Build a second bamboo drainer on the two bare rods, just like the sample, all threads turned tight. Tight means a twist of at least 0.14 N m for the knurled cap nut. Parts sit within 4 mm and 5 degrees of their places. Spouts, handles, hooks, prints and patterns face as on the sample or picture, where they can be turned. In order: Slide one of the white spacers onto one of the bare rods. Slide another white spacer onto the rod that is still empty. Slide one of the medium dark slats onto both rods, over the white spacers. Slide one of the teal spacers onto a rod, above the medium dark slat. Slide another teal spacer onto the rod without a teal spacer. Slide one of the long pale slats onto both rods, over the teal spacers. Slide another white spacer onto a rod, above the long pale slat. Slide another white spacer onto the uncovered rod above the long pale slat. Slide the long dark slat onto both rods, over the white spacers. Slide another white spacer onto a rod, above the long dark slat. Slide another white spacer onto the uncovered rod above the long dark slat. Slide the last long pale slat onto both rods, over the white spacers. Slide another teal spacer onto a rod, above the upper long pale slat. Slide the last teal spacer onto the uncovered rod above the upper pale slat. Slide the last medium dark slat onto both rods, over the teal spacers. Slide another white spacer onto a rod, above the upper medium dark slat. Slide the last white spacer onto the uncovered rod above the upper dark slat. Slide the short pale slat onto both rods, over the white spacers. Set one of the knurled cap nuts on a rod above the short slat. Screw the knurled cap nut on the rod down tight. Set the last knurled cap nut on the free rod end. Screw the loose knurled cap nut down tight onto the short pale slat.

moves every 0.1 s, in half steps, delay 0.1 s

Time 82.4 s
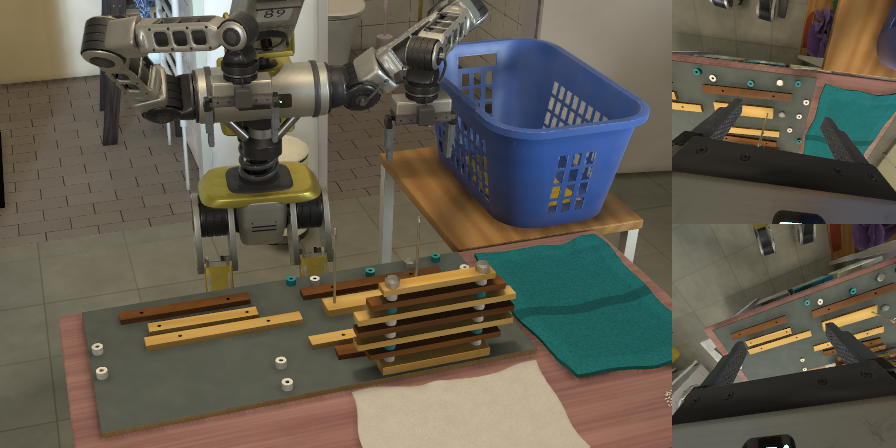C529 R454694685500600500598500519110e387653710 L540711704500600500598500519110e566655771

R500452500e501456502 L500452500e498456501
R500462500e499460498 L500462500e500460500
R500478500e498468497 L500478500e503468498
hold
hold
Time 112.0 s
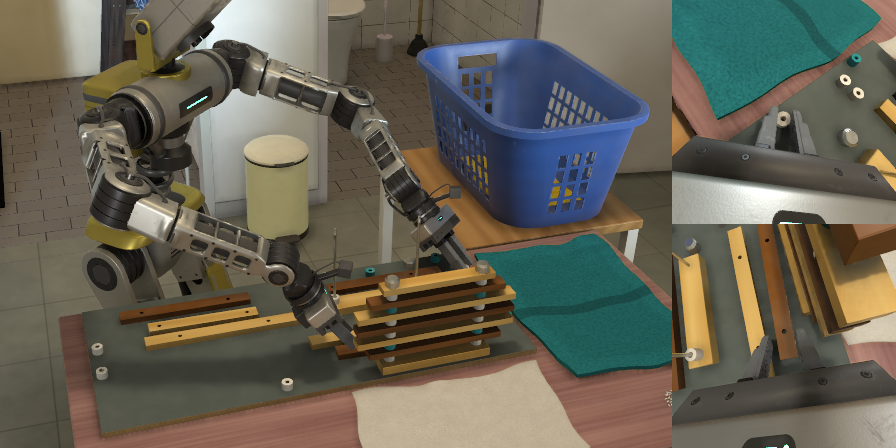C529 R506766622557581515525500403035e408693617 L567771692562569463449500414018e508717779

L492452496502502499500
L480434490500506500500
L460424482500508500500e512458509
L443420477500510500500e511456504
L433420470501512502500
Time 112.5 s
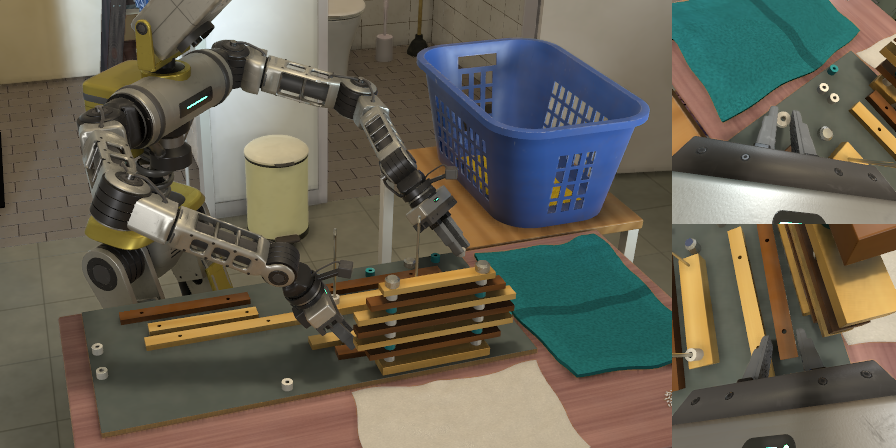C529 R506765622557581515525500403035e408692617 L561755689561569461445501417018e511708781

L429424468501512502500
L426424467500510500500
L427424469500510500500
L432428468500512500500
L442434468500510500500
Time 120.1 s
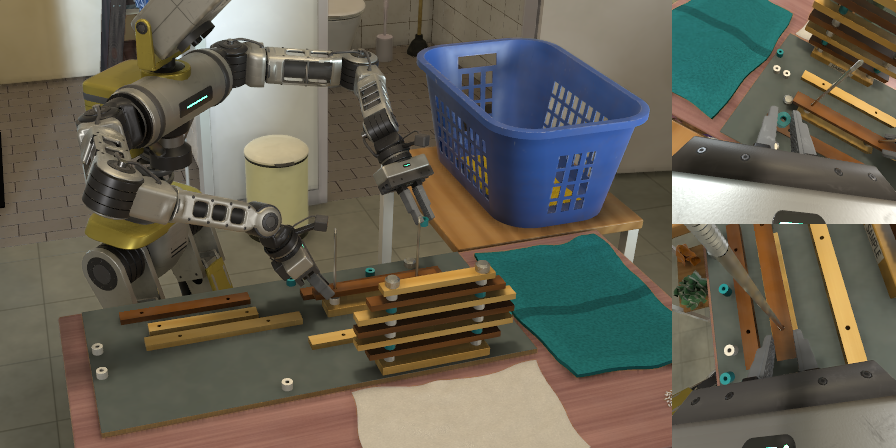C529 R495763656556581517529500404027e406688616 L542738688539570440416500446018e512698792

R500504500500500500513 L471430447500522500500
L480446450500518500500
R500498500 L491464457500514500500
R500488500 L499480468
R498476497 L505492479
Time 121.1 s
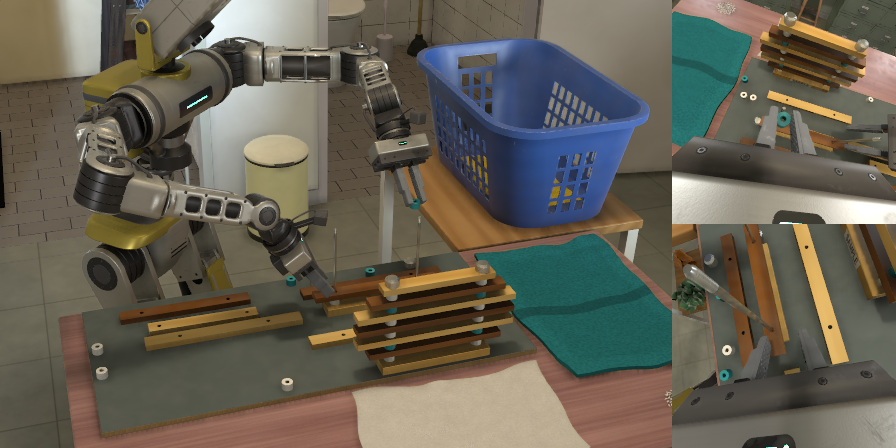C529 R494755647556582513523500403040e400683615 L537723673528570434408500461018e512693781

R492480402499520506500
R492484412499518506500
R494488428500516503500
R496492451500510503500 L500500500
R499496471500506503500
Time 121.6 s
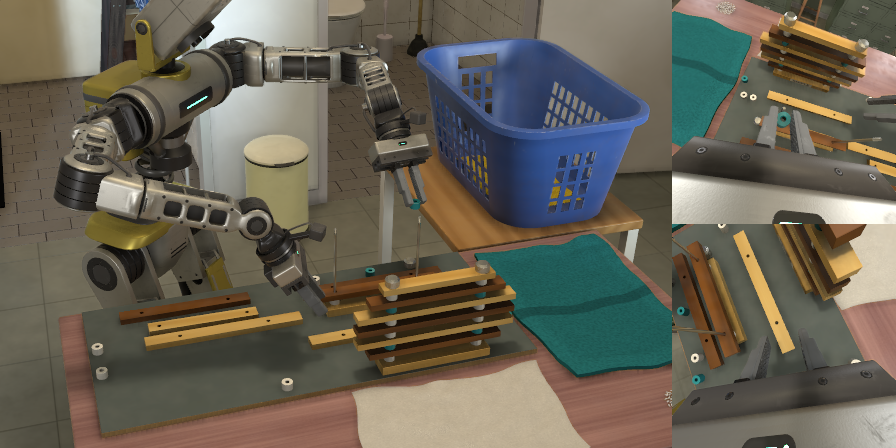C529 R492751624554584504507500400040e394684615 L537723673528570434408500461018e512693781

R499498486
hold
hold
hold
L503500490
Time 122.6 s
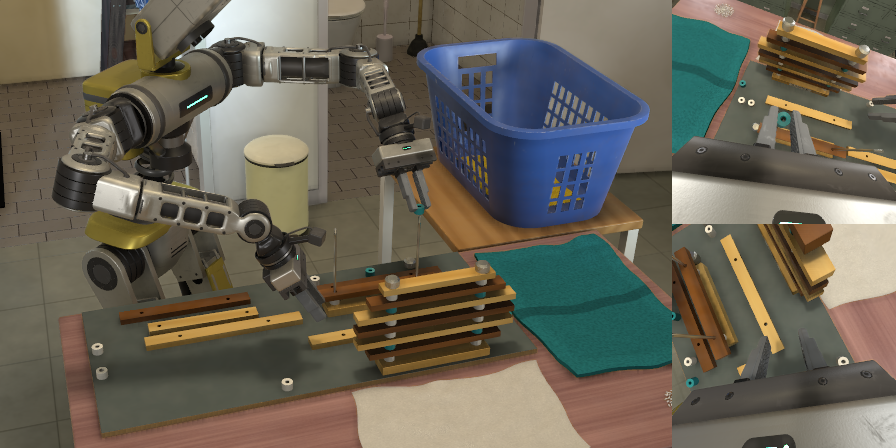C529 R492750621553585503505500400040e394683615 L539724668528570434408500461018e511692775

L502510499
L500512500
L500522500
L500534500
L500552500
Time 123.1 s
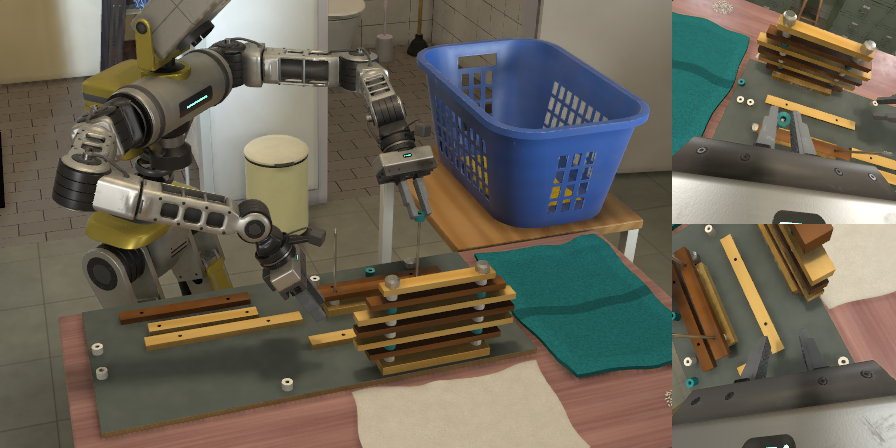C529 R492750621553585503505500400040e394683615 L539730668528570434408500461018e511695775

L500566500
L500576500
L500578500
L500576500
L500570500
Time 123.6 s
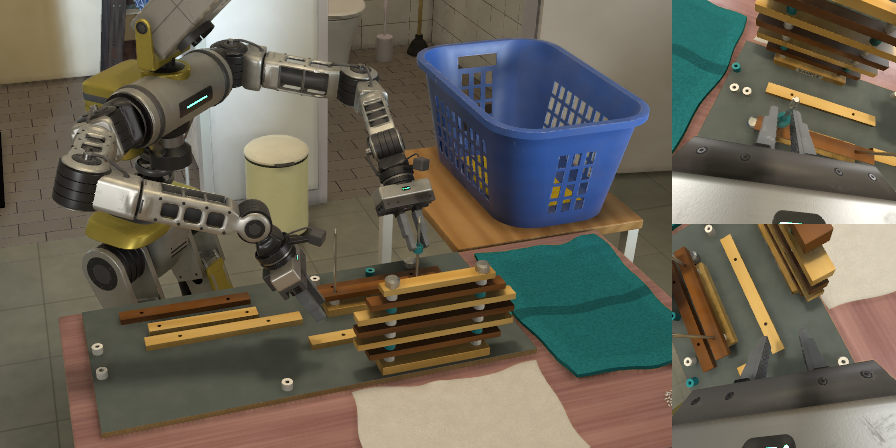C529 R492750621553585503505500400040e394683615 L539749668528570434408500461018e510705775

L500558500
L501546502
L500530500
L500516500
L500506500
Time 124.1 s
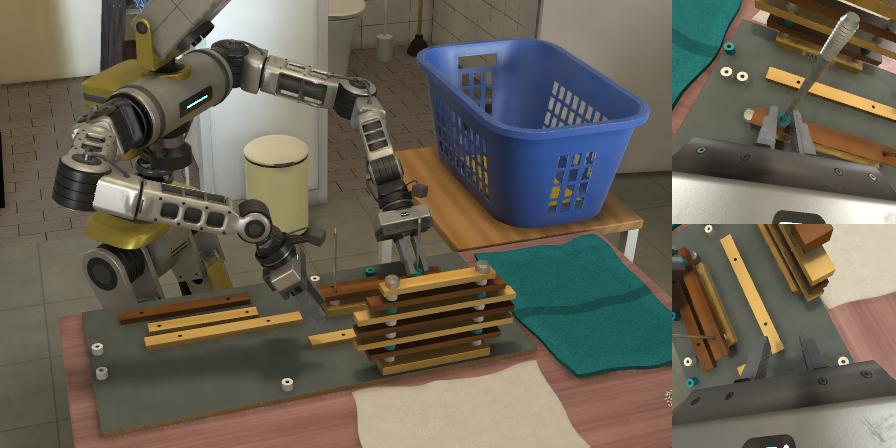C529 R492750621553585503505500400040e394683615 L539760668528570434408500461018e509710774

L500502500500500500513
L500502500
hold
hold
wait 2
L496496511
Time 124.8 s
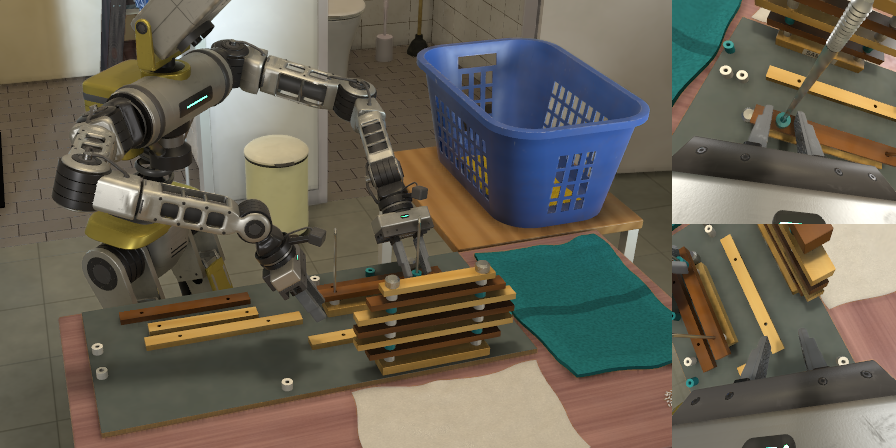C529 R492750621553585503505500400040e394683615 L539761668528570434408500461031e509711774

L491490522e506490525
L484482539501502502500e509484543
L474476556504506502503e511476559
L465468570510508503500
L458460578514510505500
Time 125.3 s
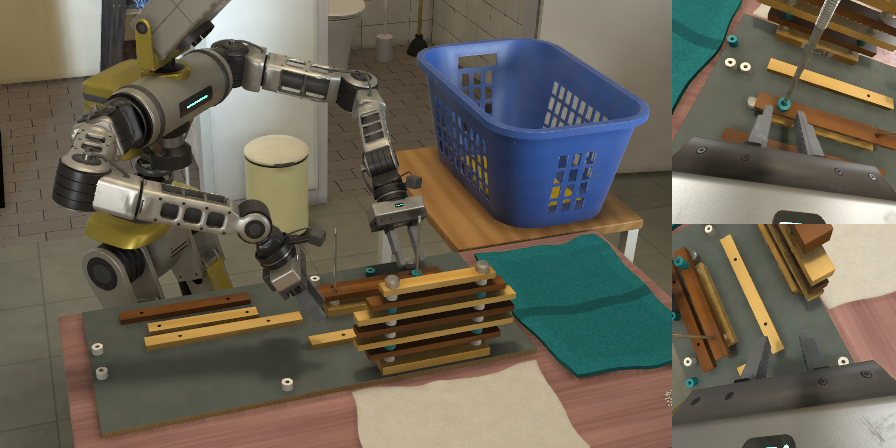C529 R492750621553585503505500400040e394683615 L536757676527571434407500462034e511708783

L456460575514512505500
L455468568511512504500
L456480552511510504500
L460494537510508503500
L467512512507506502500
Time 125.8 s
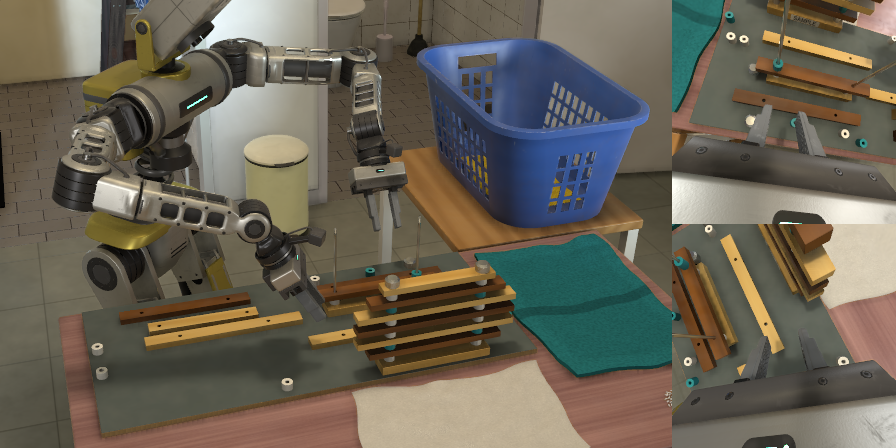C529 R492750622553585503505500400040e394683615 L523748695518578441404500472034e511700800

L472530493507506502500
L480546473510508503500
L488554464510508503500
L492556466510508503500e502514449
L494552475508506501500
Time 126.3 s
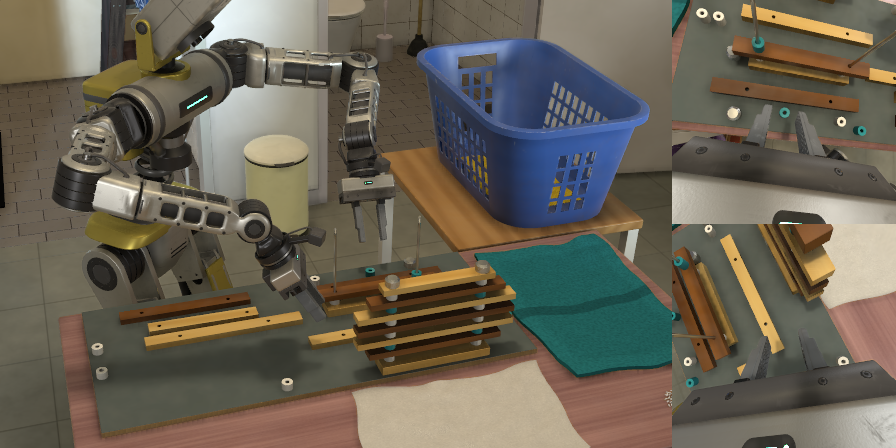C529 R492750621553585503505500400040e394684615 L517758690512583446402500478034e512704790

L498536487504504499500
L499522496
L500510500
L500504500
hold
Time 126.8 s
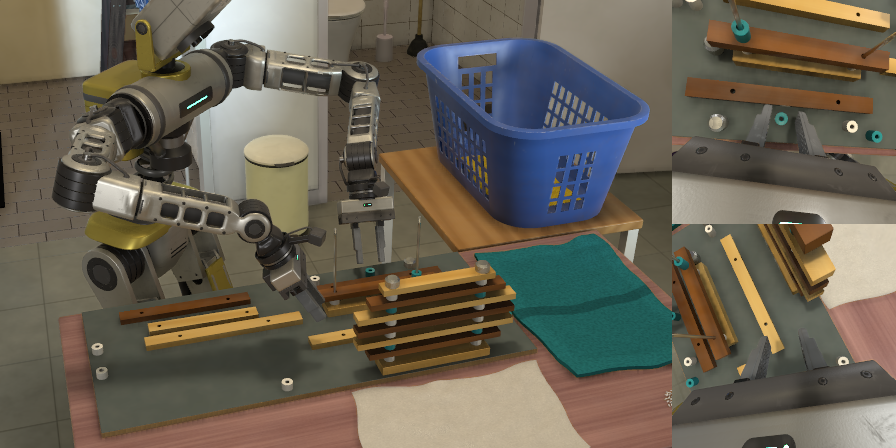C529 R492750622553585503505500400040e394684615 L517766688510585448402500481034e511706787

hold
L501510502
L501520502
L500528500
L499528498
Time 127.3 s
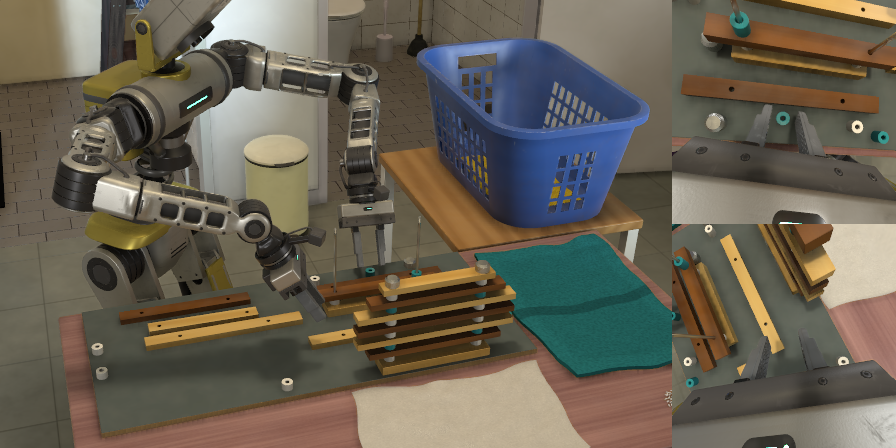C529 R492750621553585503505500400040e394684615 L517769688511585448402500481034e511708787

L500520500
L500510500500500500480
hold
L500500500
hold
L500500500500500500493
L500500500500500500504
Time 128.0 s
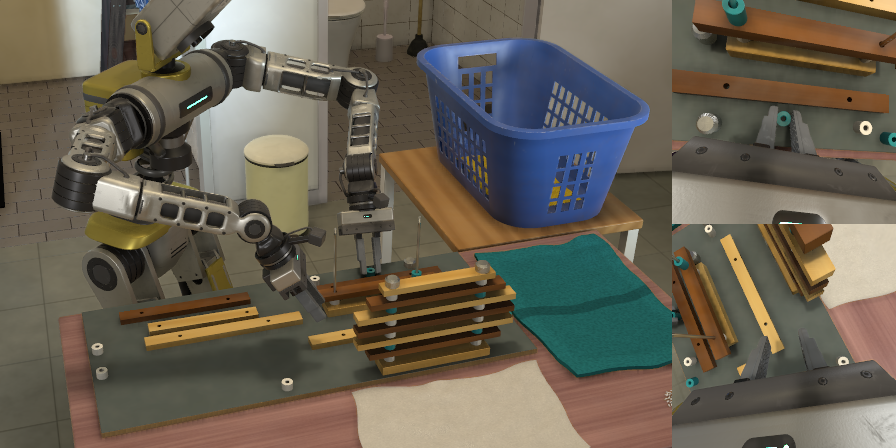C529 R492750621553585503505500400040e394684615 L517772688510585448402500481019e511709787

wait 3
L500490500
L500476500
L496456495500502500500
L492440489500504500500
L481426477500508500500
L470418470500510500500
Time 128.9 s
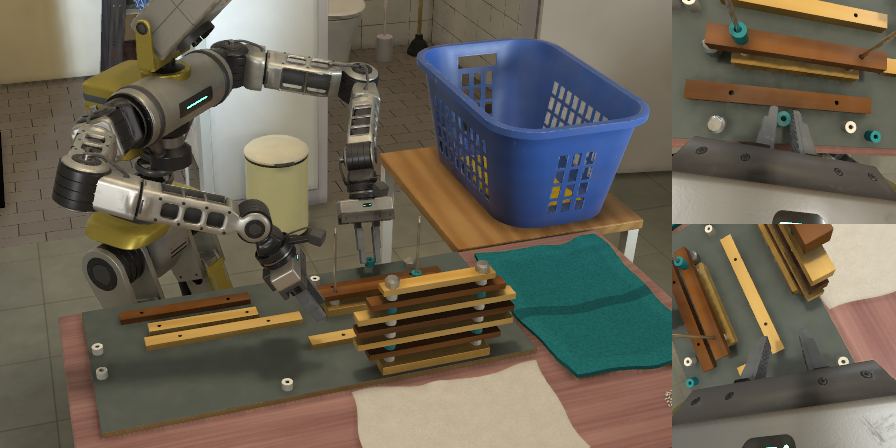C529 R492750621553585503505500400040e394684615 L516762686509585448402500483019e512704786

L464416462500512500500e502454462
L461416457501512502500
L460418455501512502500
L460420455500512500500
L462424456499510498500
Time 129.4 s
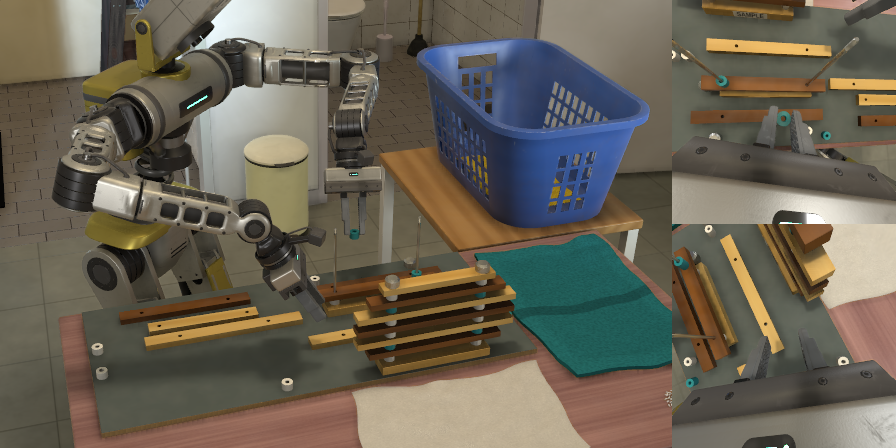C529 R492750621553585503505500400040e394683615 L506739675503585448400500494019e511692775

L466430453498510501500
L472446456498508501500
L482464459500506500500
L492480469500504500500
L497494480
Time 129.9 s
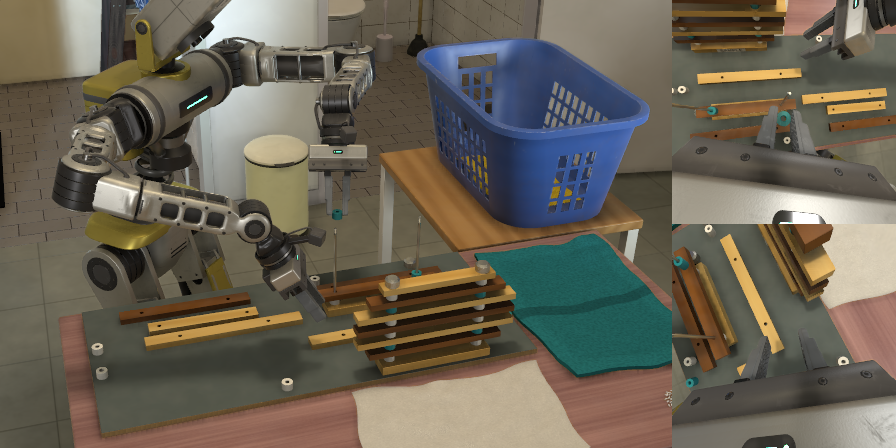C529 R492750621553585503505500400040e394683615 L499725664499585447400500501019e508687765

L500500490
hold
hold
L500500500
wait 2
L500500490
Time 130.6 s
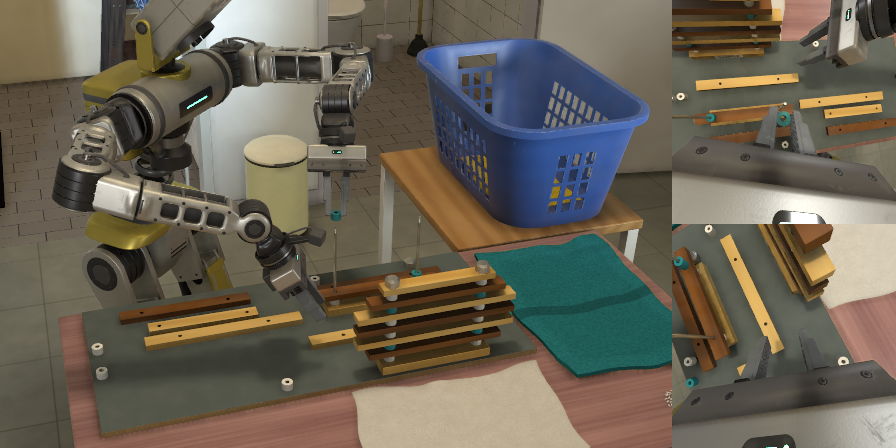C529 R492750621553585503505500400040e394683615 L498724662499585447400500502019e507686762

L500502480
L498502474
L498504477
L498504484499500498500
L500508493
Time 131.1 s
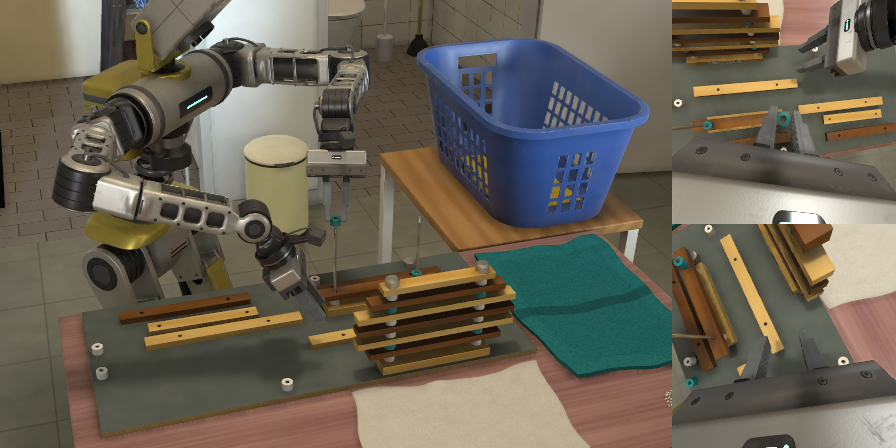C529 R492750621553585503505500400040e394683615 L498724656499585447400500502019e506687757

L500510497
L500514500
L500522500
L501532502
L500550500
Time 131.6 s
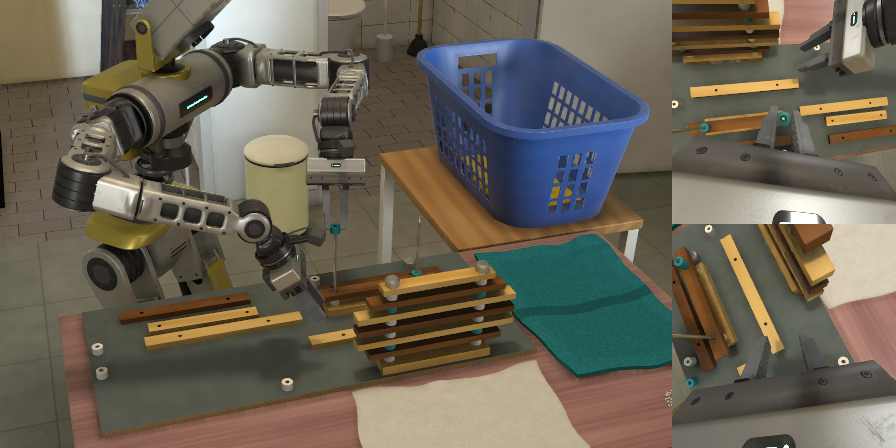C529 R492750621553585503505500400040e394683615 L498730656499585447400500502019e506689757

L500568500
L500576500
L500578500
L500574500
L500570500
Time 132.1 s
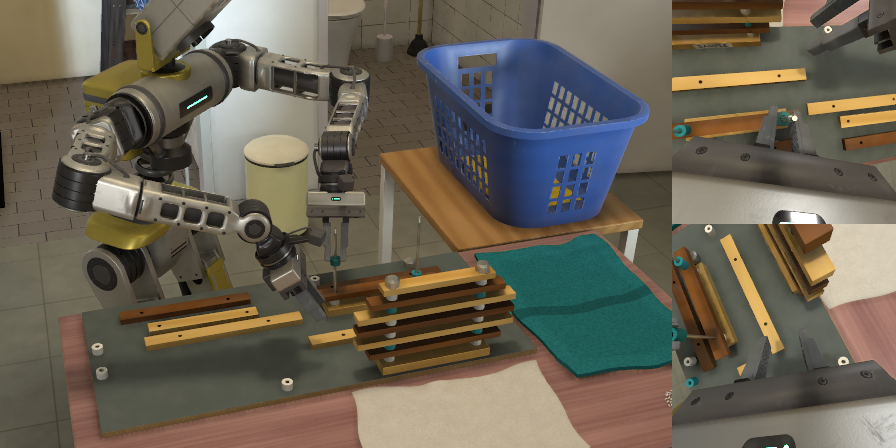C529 R492750621553585503505500400040e394683615 L498749656499585447400500502019e506699757

L500558500
L500546500
L500528500
R501500502 L500516500
R509502506 L500508500
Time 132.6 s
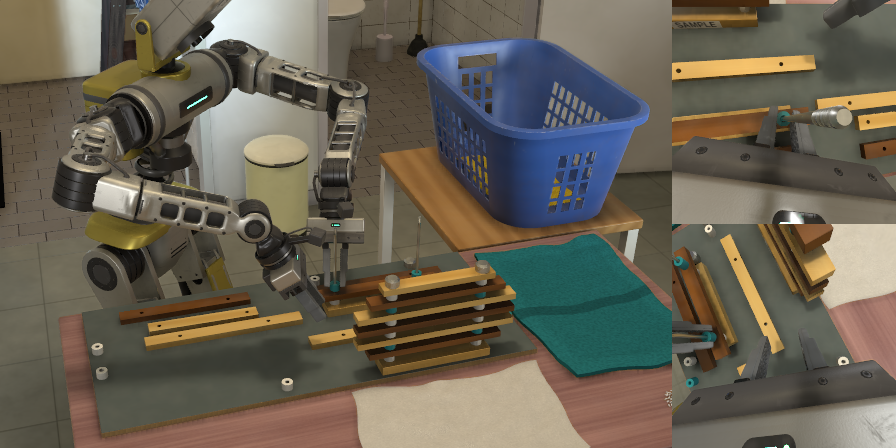C529 R492750622553585503505500400040e394683615 L498760656499585447400500502019e505705756

R520506510500498500500 L500504500500500500512
R539512519500494503500
R555516527499490506500 L500500503
R572520537499486508500 L501496512
R581522542499484508500 L501492524
